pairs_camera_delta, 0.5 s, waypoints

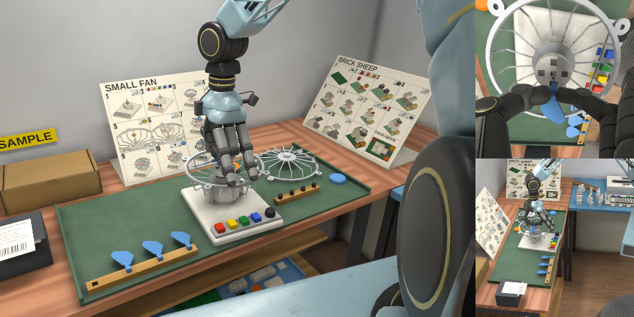R -45 1 899, -5 90 44, 51 40 -76, 4, tips 0 -17 157, 30 107 171, 0 11 159, -30 109 169. Camera 566, 1 -89 -46

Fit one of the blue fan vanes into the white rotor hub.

position x=-2 y=+6 z=+4 rotation rx=+0.5 ry=-1.3 rz=+2.4 grip=-4 thumb thumb_x=+0 thumb_y=+2 thumb_z=-1 index index_x=+0 index_y=+4 index_z=-3 middle middle_x=+0 middle_y=-4 middle_z=-2 ring ring_x=+0 ring_y=+1 ring_z=-1
